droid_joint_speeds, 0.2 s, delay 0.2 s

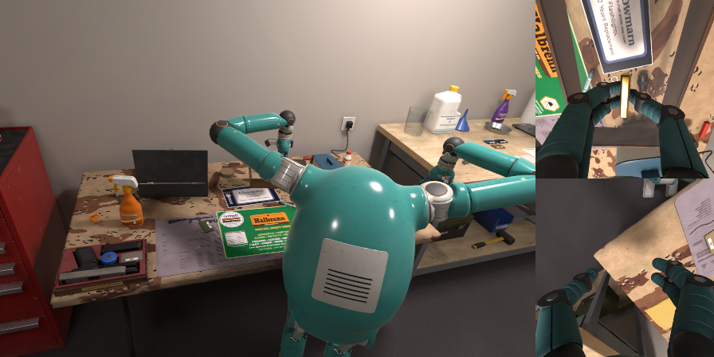R joints 124 107 -88 132 107 -86 -40, 371 -326 191, 0 0 -100, 0 100 0, 76, tips 0 -47 146, 12 46 147, -12 46 147. L joints 83 92 -47 120 -83 92 69, 439 320 155, 2 1 -100, 95 31 2, 1, tips 0 10 144, 12 -8 145, -12 -8 145. Torso joints 384. Base. Camera -885 133 943, 83 15 -54, 23 -97 9

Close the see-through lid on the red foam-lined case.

[0.04, 0.03, 0.03, 0.01, 0.03, -0.04, 0.00, 0.40, 0.000, 0.000, 0.000, 0.000, 0.000, 0.000, 0.000, 0.000, 0.000, 0.11, 0.07, -0.05, 0.06, 0.06, -0.01, 0.00, 1.00, 0.000, 0.000, 0.000, 0.000, 0.000, 0.000, 0.000, 0.000, 0.000, -0.013, 0.000, 0.000, 0.00]
